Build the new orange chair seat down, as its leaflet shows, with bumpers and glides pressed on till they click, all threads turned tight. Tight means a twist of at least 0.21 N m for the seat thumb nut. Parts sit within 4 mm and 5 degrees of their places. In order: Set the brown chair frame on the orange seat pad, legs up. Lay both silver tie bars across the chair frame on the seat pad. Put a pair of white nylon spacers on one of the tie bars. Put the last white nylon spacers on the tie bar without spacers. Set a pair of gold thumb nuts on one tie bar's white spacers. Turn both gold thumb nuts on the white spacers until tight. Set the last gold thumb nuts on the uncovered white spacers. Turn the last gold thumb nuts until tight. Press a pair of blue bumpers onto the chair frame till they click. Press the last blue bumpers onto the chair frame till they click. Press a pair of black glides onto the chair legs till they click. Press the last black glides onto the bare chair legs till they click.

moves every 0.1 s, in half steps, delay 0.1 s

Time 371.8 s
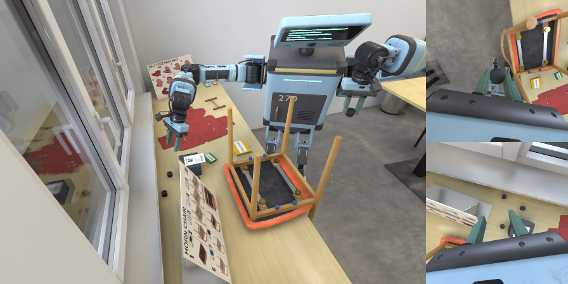C539 R440666445468593479436495577049e461618534 L620626440500600500403500526029e695585454

R452594491493512507500e501524489
R460598490494512505500e504522480
R462596491493510504500
R462598491491510505500
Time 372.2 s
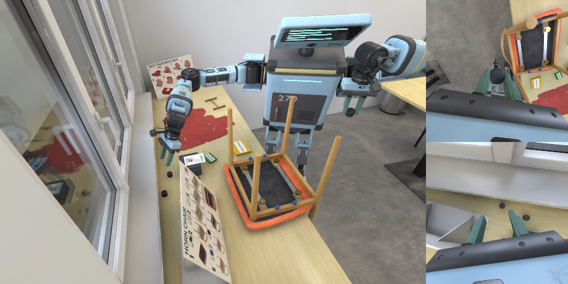C539 R429686443462590477443497582049e461624532 L620626440500600500403500526029e695585453

R464600492494510505500
R468596491494510505500
R476590494494508502500
R486582496496504501500e513534470
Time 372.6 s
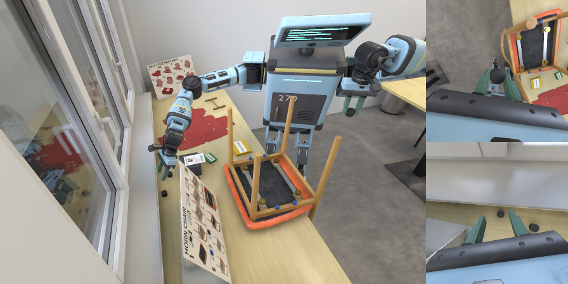C539 R421707442457587477450499587049e463633525 L620626440500600500403500526029e695585454

R495564494e513526472
R499544496499502501500e510520481
R501522499
hold
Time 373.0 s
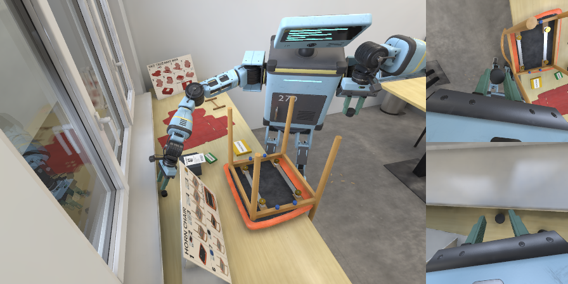C539 R419721441456587476452500588049e466639520 L620626440500600500403500526029e695585453

hold
hold
R500516500
R501534501
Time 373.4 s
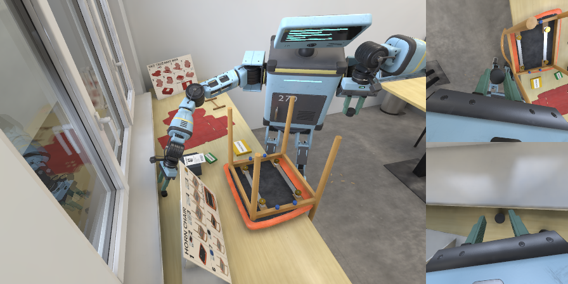C539 R419722441456587476452500588049e466639520 L620626440500600500403500526029e695585453

R503544503500498500500
R504544502
R503542503
R500538500
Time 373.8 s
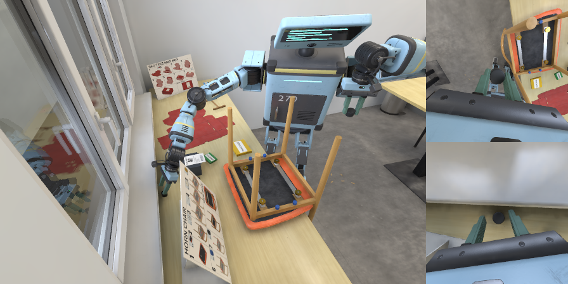C539 R419731442456587476452500588049e468644517 L620626440500600500403500526029e695585453

R500530500
R500524500
R501514499
hold
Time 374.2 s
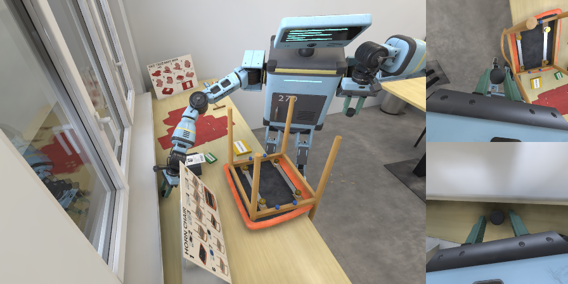C539 R419738442456587476452500588049e470649515 L620626440500600500403500526029e695585453

hold
hold
R501502501500500500460
R503504503500502500460
R501502501500502500460
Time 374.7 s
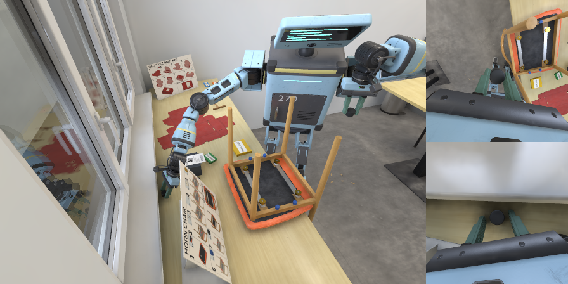C539 R420738442456587476452500588045e471649515 L620626440500600500403500526029e695585453

R500500500500500500469
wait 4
R499500501
hold
hold
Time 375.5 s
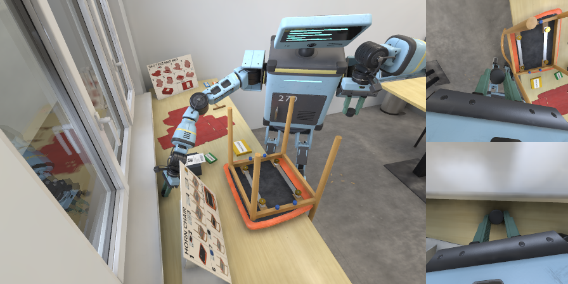C539 R420739442456587476452500588029e471649515 L620626440500600500403500526029e695585453

hold
R501478501
R501454501
R500436500e480456520
R500430500e482454522
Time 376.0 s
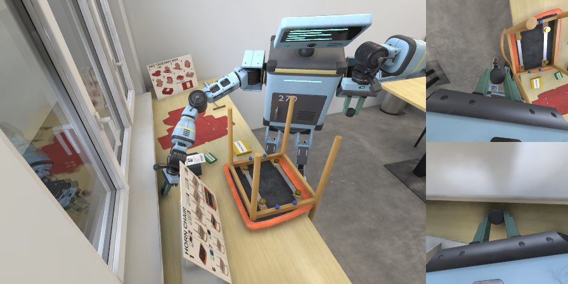C539 R420734442456586476452500588029e469646517 L620626440500600500403500526029e695585453

R500418500e481454527
R501408501e481454530
R501398499
R500396500
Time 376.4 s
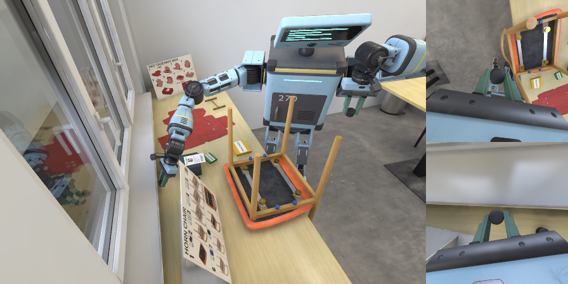C539 R420716442456586476452500588029e464635523 L620626440500600500403500526029e695585454

R500394500
R500392500
R501392499e496458517
R501394499
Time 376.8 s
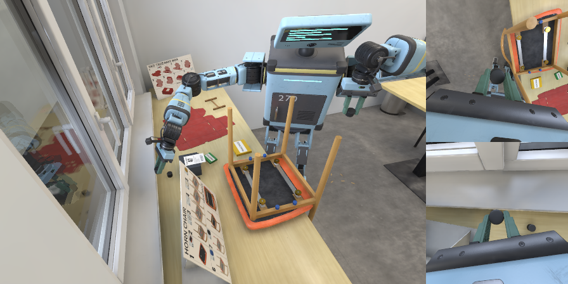C539 R420692442456586476452500588029e462627529 L620626440500600500403500526029e695585453

R500394500
R500394500
R500394500
R501392499
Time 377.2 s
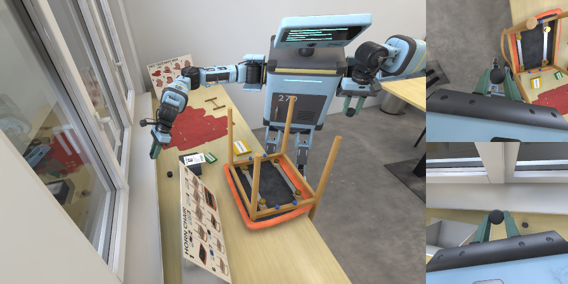C539 R420669443456586476452500588029e462620531 L620626440500600500403500526029e695585453

R510394499501498499500e507460493
R523398501503496497500
R545406506504492496500
R565420510506488495500
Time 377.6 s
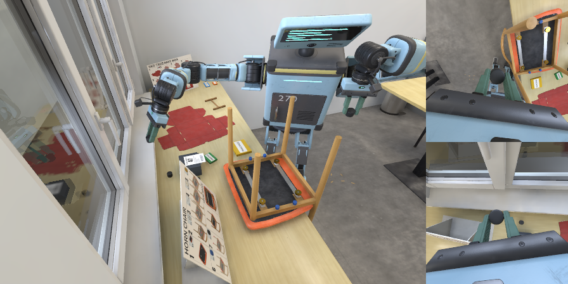C539 R422645443457587476451500587029e463612530 L620627440500600500403500526029e695585453

R584442511509484495500
R598462512512482492500
R607480512512480489500e501482504
R610490512512480489500e505486503
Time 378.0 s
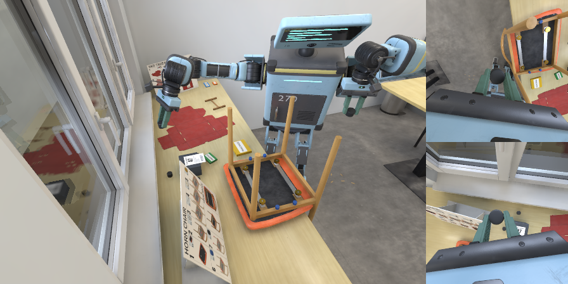C539 R440632445463590477441497581029e464608531 L620626440500600500403500526029e695585453

R612496515510480491500e503488500
R614502514512480489500
R613496513512478489500
R611500514512478489500
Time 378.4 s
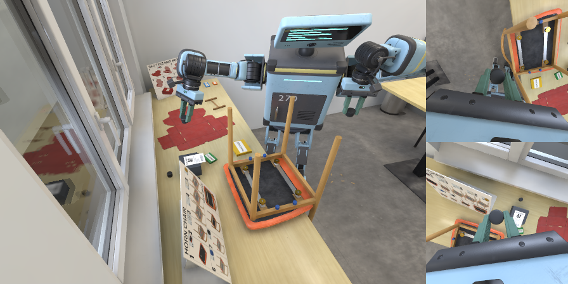C539 R464630449473594479429495571029e464605532 L620626440500600500403500526029e695585454

R611498514512480489500
R614498514512480489500e516478475
R614498514512478489500
R612498515512478489500
